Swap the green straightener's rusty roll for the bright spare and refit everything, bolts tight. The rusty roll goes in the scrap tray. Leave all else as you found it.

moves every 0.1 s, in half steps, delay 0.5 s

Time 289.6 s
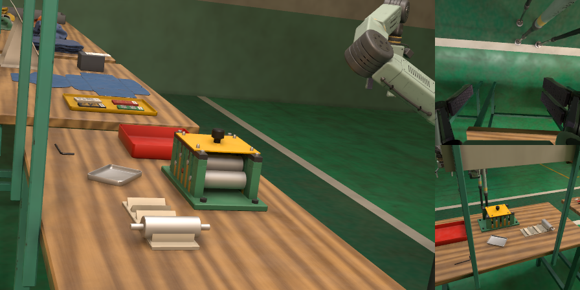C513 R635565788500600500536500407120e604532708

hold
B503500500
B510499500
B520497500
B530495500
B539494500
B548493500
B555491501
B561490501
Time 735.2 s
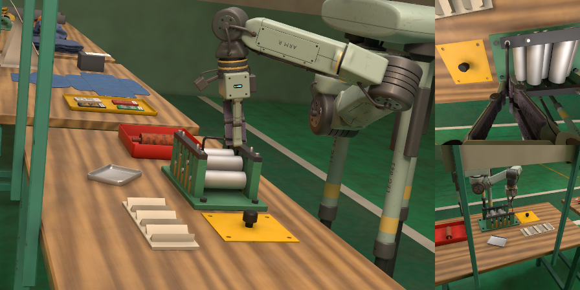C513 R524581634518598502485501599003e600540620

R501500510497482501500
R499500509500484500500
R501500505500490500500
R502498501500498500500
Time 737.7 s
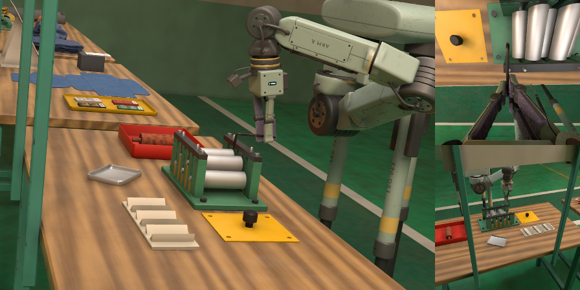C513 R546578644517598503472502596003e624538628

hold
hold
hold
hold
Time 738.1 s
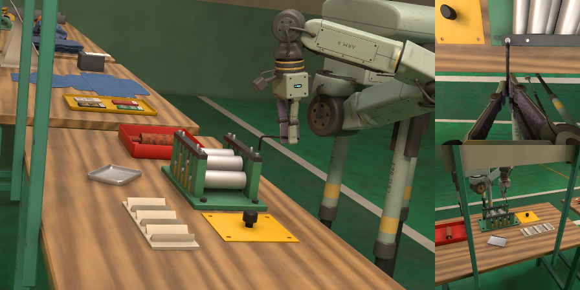C513 R555578647517598504470502595003e632536633

R497502498500498500500
R492504498
R492506498
hold
R500504500
R502504501
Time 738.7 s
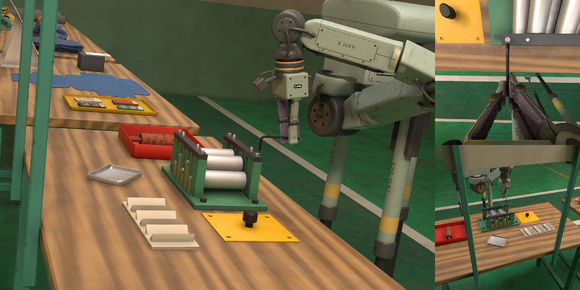C513 R555579647518598504469502595003e631536633

R501504503500498500500
R499504502500496500500
R499504497500500500500
R500504496500508500500
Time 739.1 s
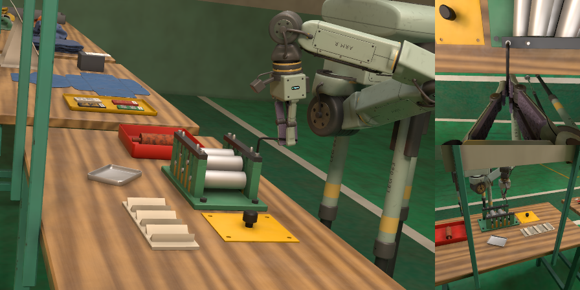C513 R553579647518598504469502595003e631536632

R501502498500504500500
R500502500500498500500
R499500502
hold
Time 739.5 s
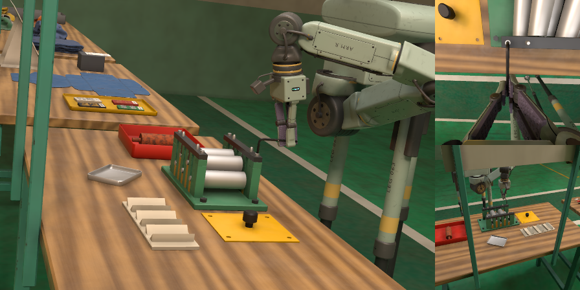C513 R553580647518598504467502595003e631536632

R500500500
hold
hold
R502500497500508500500
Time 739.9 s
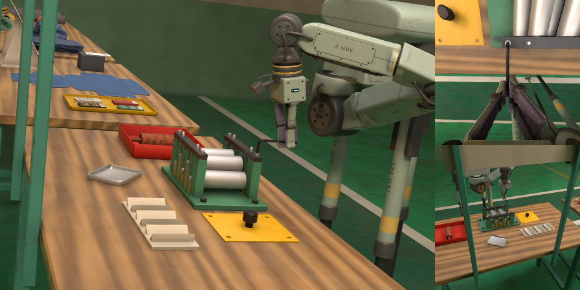C513 R554581647518598504469502595003e631537632

R503500490500516500500
R505500484500526500500e500510496
R503500479500534500500e505492508
R503500476498538499500e505490508
R503500476498538499500e505490508
R500500477498540499500e506492506
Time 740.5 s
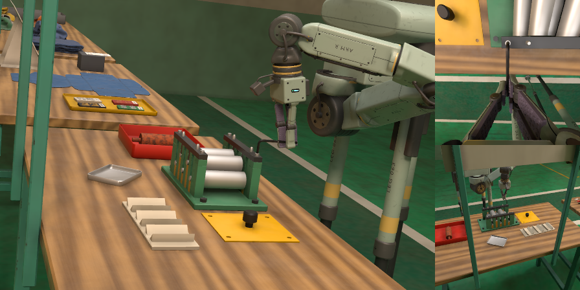C513 R554581646518598503472502596003e631538631

R498500476498540499500e501502498
R495500476498540499500e499514490
R495500476500540500500e501504498
R493500477499538502500e503492507
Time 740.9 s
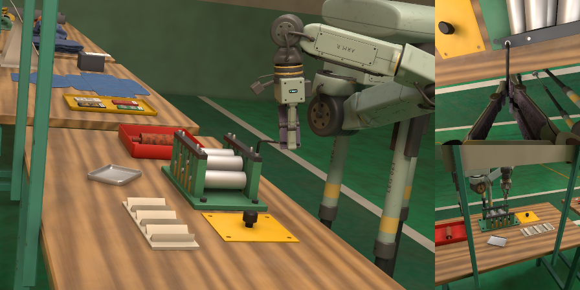C513 R554581642518598499496501600003e632537632

R493500477499540502500e500502500
R490500478499540502500e496516491
R488500477499540502500e499506497
R487500478499540502500e500492504
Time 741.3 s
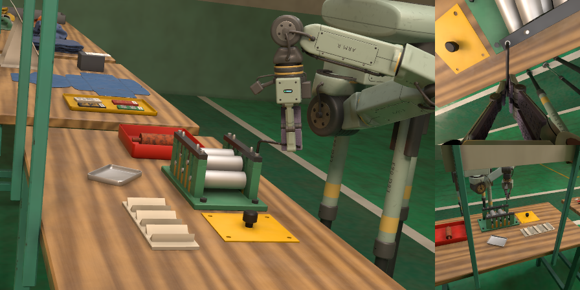C513 R554581637518598494524501597003e631538632

R484500479499540502500e498500499
R483500481499542502500e494516490
R482500483499542502500e494520487
R481500482499542502500e496506495
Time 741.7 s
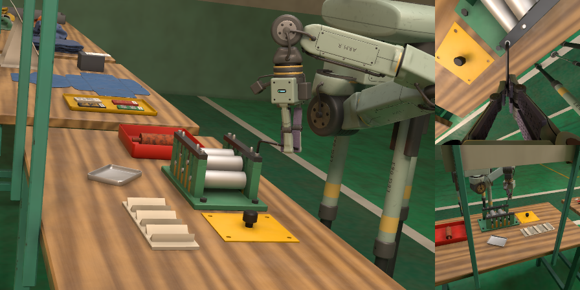C513 R552581632515598490549501587003e631538632

R481502484499540502500e500492504
R484502488499532502500e499496502
R486500492499526502500e498506496
R490502494e498508496
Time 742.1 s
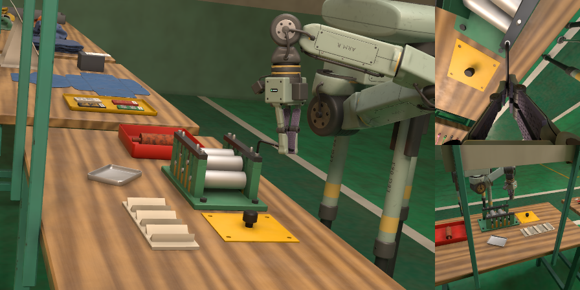C513 R549581628512598486571501570003e630539630

hold
hold
hold
R503502502500492500500
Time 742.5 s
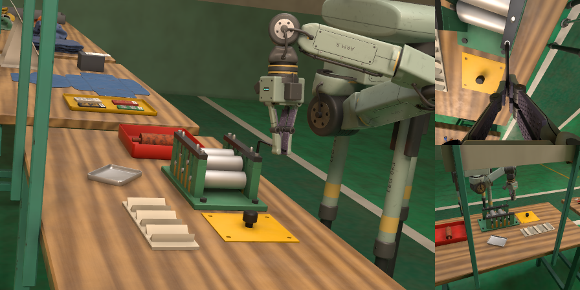C513 R546581626508598483586501552004e629538630

R510502506500482500500
R510500506500482500500
R505500503500490500500
R500498500500500500500
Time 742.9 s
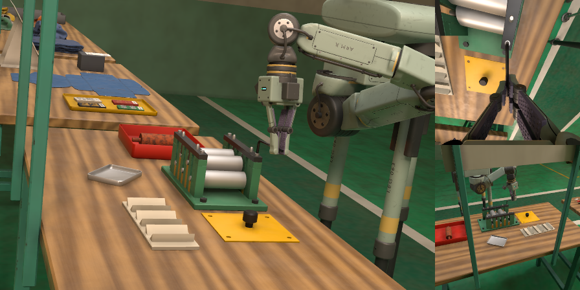C513 R545581625508598483588502548003e629538630

R498498499500504500500
R500496500
R502494501500500500500
R502492501
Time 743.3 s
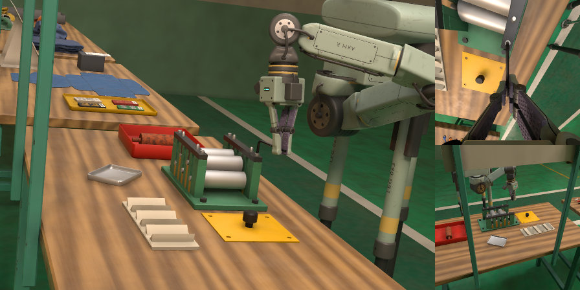C513 R547581626509598484582502557003e630537631

R500490500
R500490500
R500490500
hold
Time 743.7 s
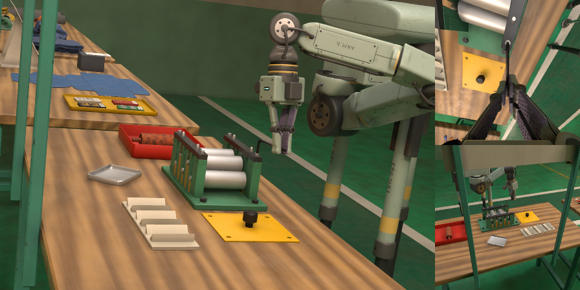C513 R547580626509598483583502556003e630537632

hold
hold
R497500524500490500500e492502493
R494500550502480501500e485498491
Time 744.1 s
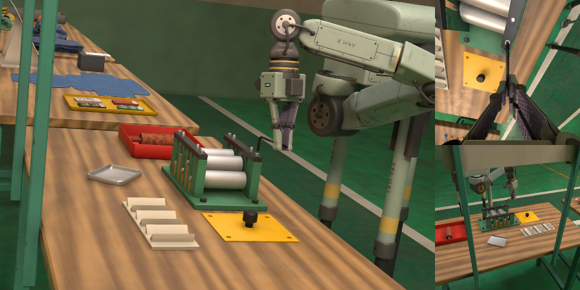C513 R547578626509598483583502555003e630536632

R490500575500472500500e472492488
R490502594501466498500e459494483
R489502605501462498500e447498475
R487502608502460501500e438498475
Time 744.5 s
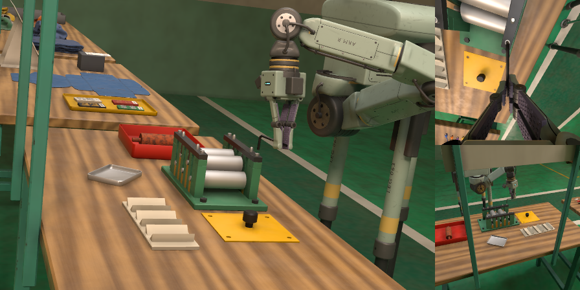C513 R547578628509598484582502558003e629536631

R487502608502460501500e432492478
R488502609503460499500e418496477
R489500605503462499500e417492483
R489502593503466499500e419494487
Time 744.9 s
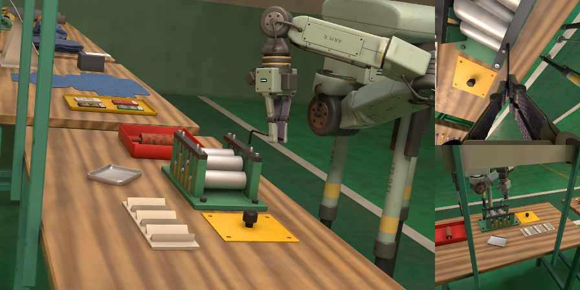C513 R544578646513598486566502575003e621535628

R492500577502472501500e429498490
R493500554502480501500e453494497
R497500528
hold
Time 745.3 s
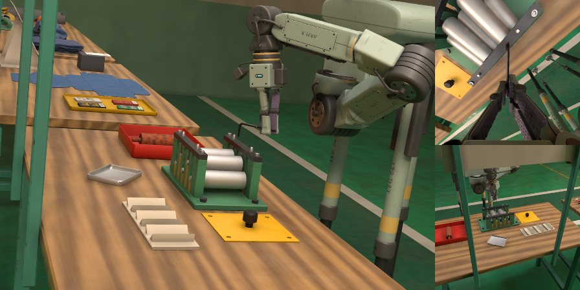C513 R542578668516598490543502590003e605533624

R499500502
hold
hold
hold
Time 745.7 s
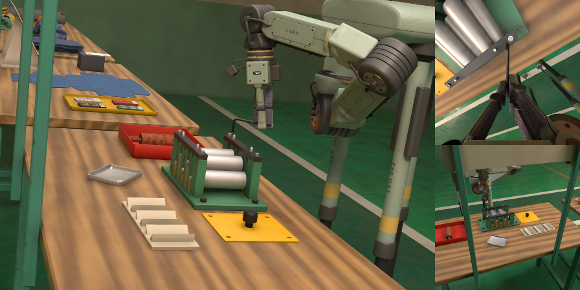C513 R540578680517598493529502596003e595531623

hold
R494502499500506500500
R489506496501512498500
R490506497501510498500
R497504498
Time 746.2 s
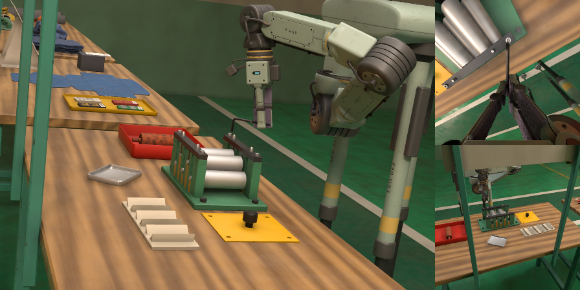C513 R540578681517598493529502596003e595531623

R500502500
R502504501
R501504503502498501500
R501504503502496501500
R498504499500502500500
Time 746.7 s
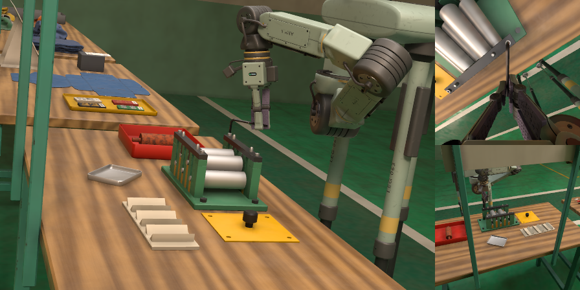C513 R539579680517598493534501594003e592532622

R498504496500508500500
hold
R500504500498498499500
R501504503
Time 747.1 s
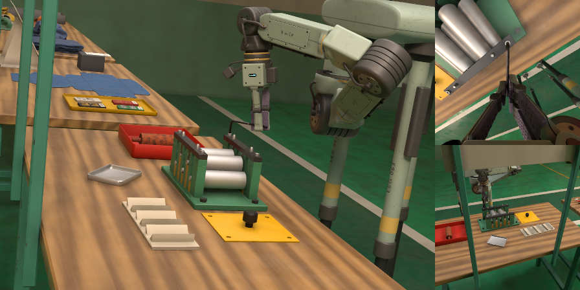C513 R539580680517598493533501594003e593533622

hold
R497504501501500498500
hold
hold
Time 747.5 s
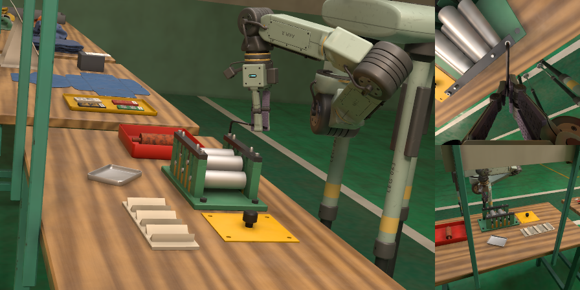C513 R539580680516598493536501593003e593533622

R500502504499494497500
R500500507499488497500
R502500508498486499500
R501502505500488500500
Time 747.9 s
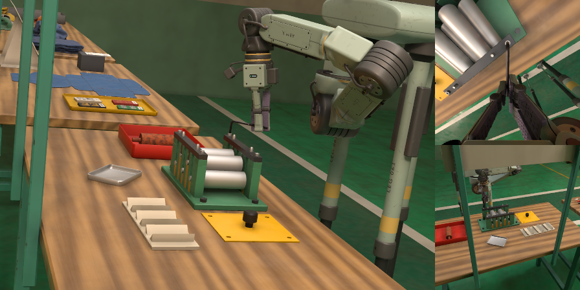C513 R539580680516598493535501594003e593533622

R499502497500502500500
R497502489500518500500
R495500488500522500500
R496500491500518500500
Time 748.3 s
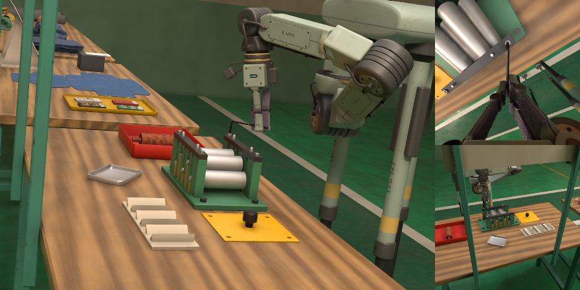C513 R539580681517598494530501595003e593531623

R495500492500514500500
R496500495500512500500
R499500502500498500500
R503500511500484500500
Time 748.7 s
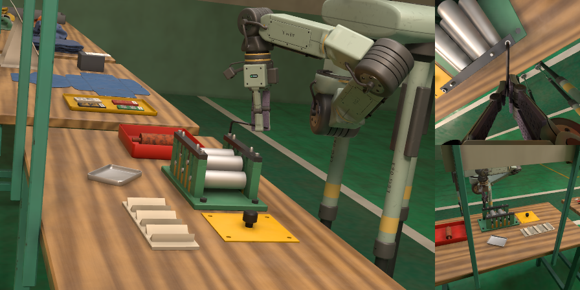C513 R539581680516598493534501594003e593534622

R504502509500484500500
hold
R500502500
hold
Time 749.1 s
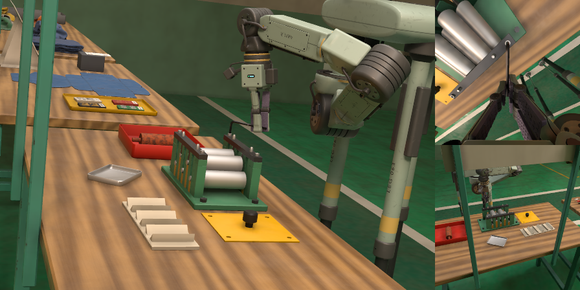C513 R538580679516598492543501591003e592535621

hold
R498500496500508500500
R496500491500516500500
R493500484500526500500
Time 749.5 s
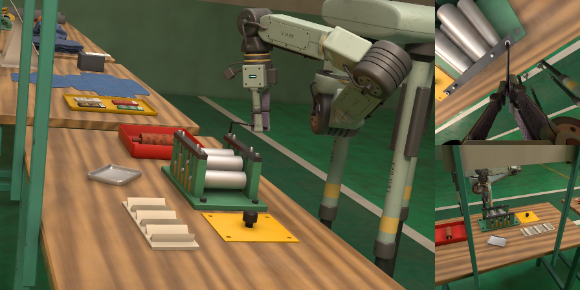C513 R539581680517598493535501594003e593533622

R490500482500534500500
R486500480500538500500e494512494
R486500480499538502500e506498501
R485500482499538502500e501504498
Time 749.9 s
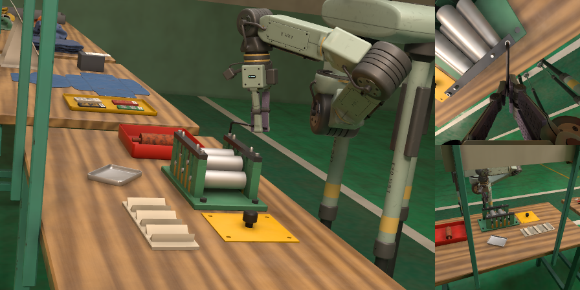C513 R539581679517598492540501592003e592535621

R482500483499538502500e501502498
R481500484499540502500e503496502
R481500484499540502500e502500501
R480500486499540502500e505494503
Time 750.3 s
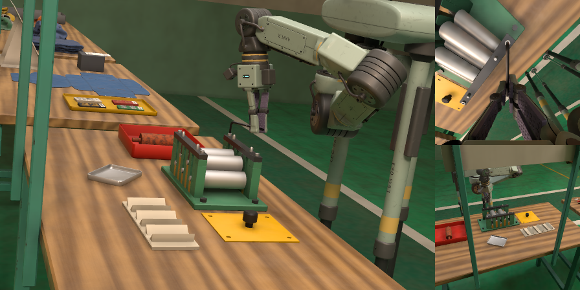C513 R536581675514598488562500578003e591537620

R478500487500540500500e502494501
R478500489499540502500e493508496
R477502491501540503500e497506498
R476502493501540503500e503496502
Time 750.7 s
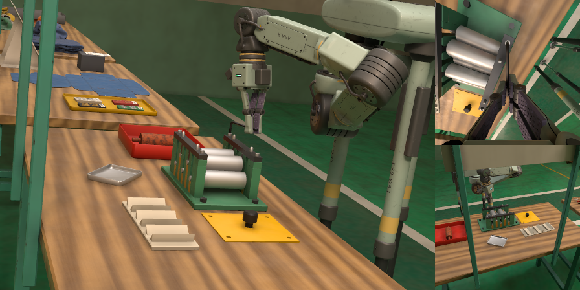C513 R533581672510598484581501558003e591537620

R475500495500540500500e497500498
R475500495500540500500
R474502496502542501500
R473502498501542503500e489512496
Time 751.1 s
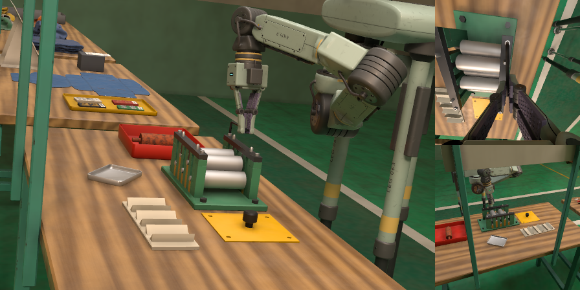C513 R528581669506598482594501534003e590537620

R474500501501540503500e500492504
R478500501499534502500e499496502
R483500501501526503500e494508499
R490500501502516501500
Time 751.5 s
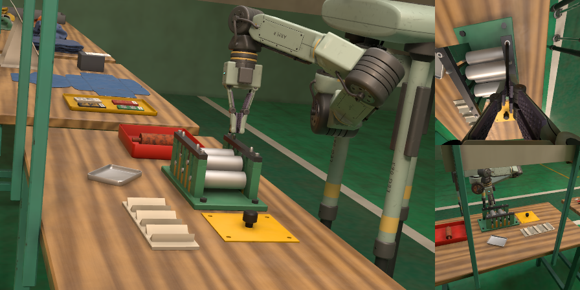C513 R523581668501598482600500507003e588539619

hold
hold
R504500500502492501500
R510500499502482501500
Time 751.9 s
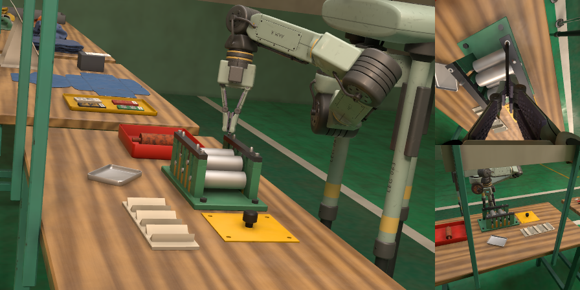C513 R520581669497598482599501485004e587538620

R510500499500484500500
R505500499500492500500
R502500501
R500498500500502500500
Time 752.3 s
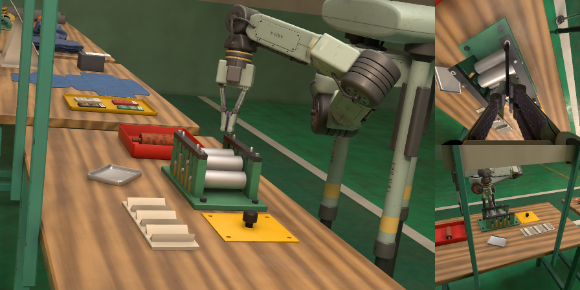C513 R520581669496598482599501485003e587538620

R500496500
R500494500
R500492500
R500490500
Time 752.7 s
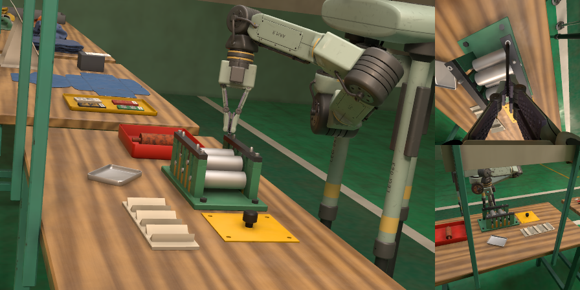C513 R521581668497598482600501492003e589537620

R500488500
R500490500
hold
hold
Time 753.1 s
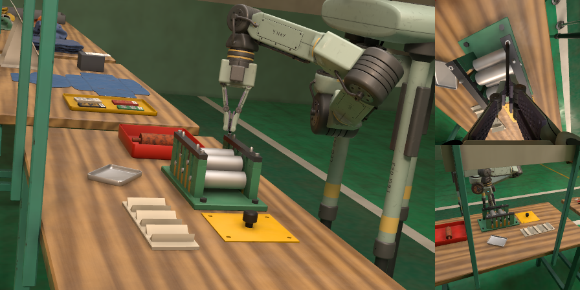C513 R521580668497598482600501491003e588537620

R500500500
hold
R500500500500496500500
R495500501500482500500
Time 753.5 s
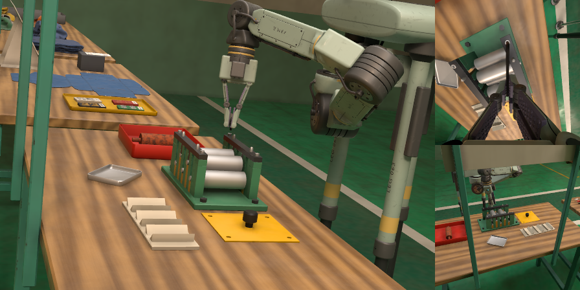C513 R521578668497598482600501491003e588536621

R490500501500466500500
R489500503500456500500
R488500505500452500500
R486500503500452500500e485474514
R486500503500450500500e475496504
R486502503502450501500e476500502
